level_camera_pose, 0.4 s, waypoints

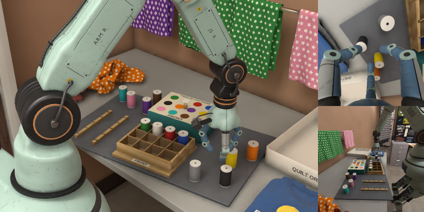R 170 713 983, 0 100 1, -3 -1 100, 44, tips 0 -30 146, 26 15 146, -26 15 146. Base. Camera 1603, 0 50 86, 100 0 0
R543678496500600501497499600044t500500500i500500500m500500500 B500500500

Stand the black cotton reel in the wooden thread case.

R546682491501600500506500600044
